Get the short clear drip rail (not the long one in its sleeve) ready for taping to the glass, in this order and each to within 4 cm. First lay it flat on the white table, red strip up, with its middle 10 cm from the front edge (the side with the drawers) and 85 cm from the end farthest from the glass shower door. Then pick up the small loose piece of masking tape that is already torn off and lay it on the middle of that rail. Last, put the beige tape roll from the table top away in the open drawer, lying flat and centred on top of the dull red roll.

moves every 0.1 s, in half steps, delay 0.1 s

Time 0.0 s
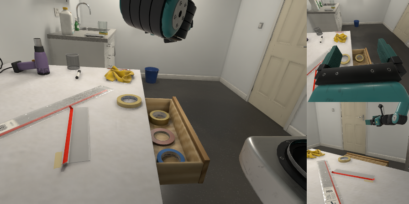C527 R509506381502507600598480499094e515443306

hold
R490510498496500500500
R473526497487498499500
R454546495478496499500
R442562493471496500500
R429574492467496500500
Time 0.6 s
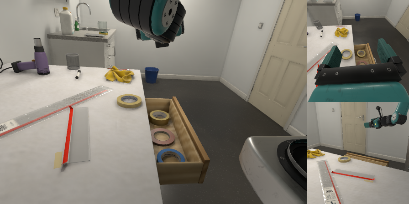C527 R502513381501518598598479503094e515443305

R424580489462494501500
R420582488461494500500
R420582488461494500500
R418582487461492500500
R421580486460492501500
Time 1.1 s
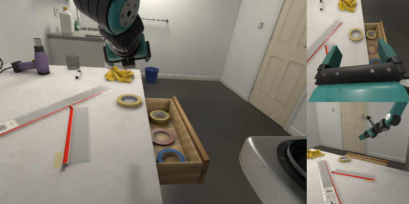C527 R481535378497550586597482514094e509447305

R421582486460494501500
R420582488461494500500
R420582488461492500500
R423582487462492502500
R427580487463494503500
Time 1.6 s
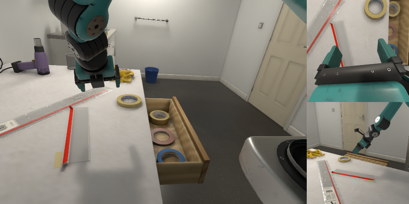C527 R459557374492577563596489526094e501457312

R435578488464494501500
R450572490469494501500
R462562492475496502500
R472548494480498500500
R482536496485498500500
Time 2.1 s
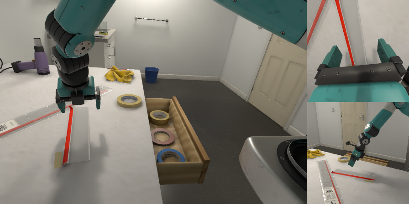C527 R445576371489592539595498532094e493472320

R490522498490498502500
R496510498
hold
hold
R500502500
R497520503
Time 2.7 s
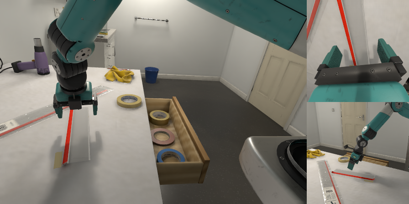C527 R443580371488594533594500533094e492477323

R491540505
R491554505
R491552505
R494544504
R497534501
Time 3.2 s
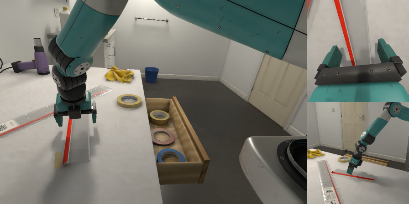C527 R441590372488594533594500533094e489485324

R500524500
R500516500
hold
hold
R500506500500498500470
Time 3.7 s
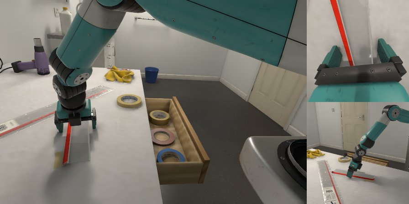C527 R441595372489594533594500533094e487490325

hold
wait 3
R503508499500500500493
R503506499500500500504
hold
hold
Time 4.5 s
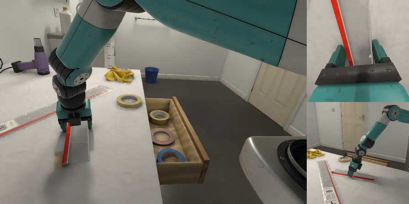C527 R440595372488594533594500534069e487490325

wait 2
R504486500
R507462499500502500500
R524438496500506500500
R549438489498510499500
R577458485500514500500
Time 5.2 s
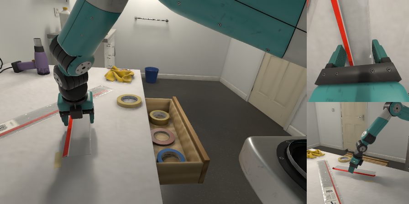C527 R444586371489594533595500531069e490483324

R598484478500516500500
R610496475500518500500
R607500478498518499500
R599512479499518497500
R585524482501514498500
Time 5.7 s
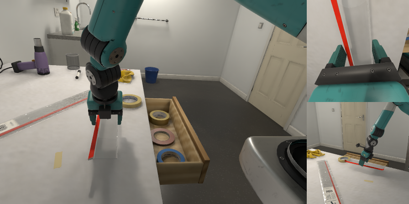C527 R471583366494594534599501516069e499468324

R554540487
R532548493500502500500
R512548497
R505534498
R500518500
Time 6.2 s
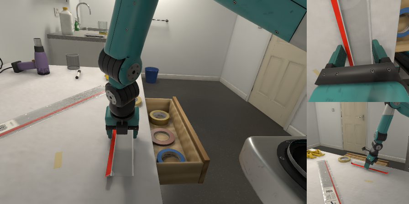C527 R481594363496594535599500511069e499472328

hold
hold
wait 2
R500500500500500500517
hold
hold
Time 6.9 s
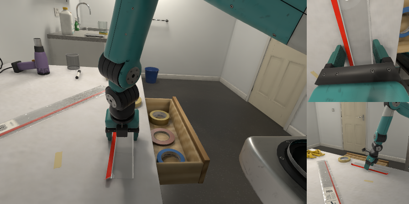C527 R481595363496594535599500511083e498474329

hold
R500490500
R498470499
R485454493498498499500
R464448482493494497500
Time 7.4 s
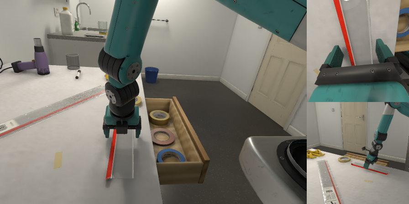C527 R481591363496594535599500511086e499472328

R442460469486490496487
R420484459483486494500
R407504453481484494481
R404512450478482495500
R411512453480484495487
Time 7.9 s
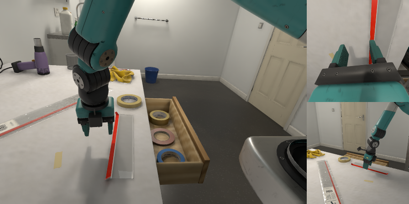C527 R462585353497598521597498523056e496468320

R419510456482484496500
R427506462484486497494
R439506470486488498500
R452506474489492500500
R464504482491494500500
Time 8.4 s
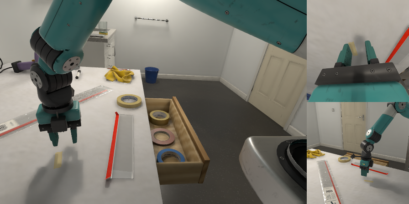C527 R442588343499600506593499536037e488478317

R476502489
R491502496497498501500
hold
R500500500500500500500
hold
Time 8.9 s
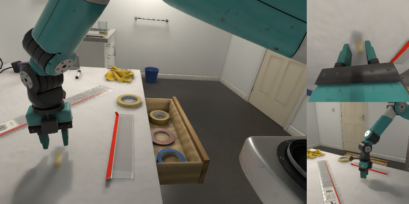C527 R438588341499600502593500538037e486481316

hold
R500518504
R500534511
R498540510
R498532504
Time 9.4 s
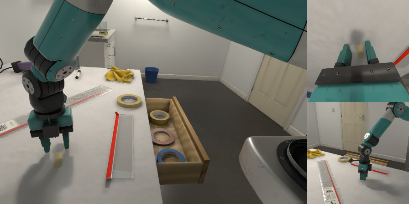C527 R438593342499600502593500538037e485484317

R499524502
R502514501
R502506501
hold
R502506501500500500463
hold
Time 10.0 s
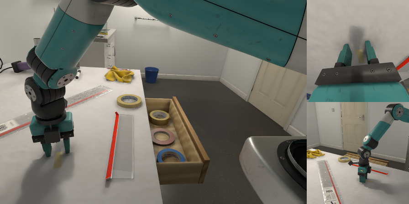C527 R438597343499600502593500538037e484488318

hold
hold
R497498497
R500484491
R503466488
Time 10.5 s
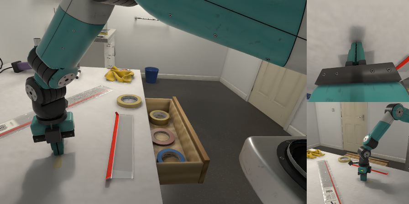C527 R438597342499600502593500538001e484488318

R507454485
R507454485
R504456486
R503460488
R505468489
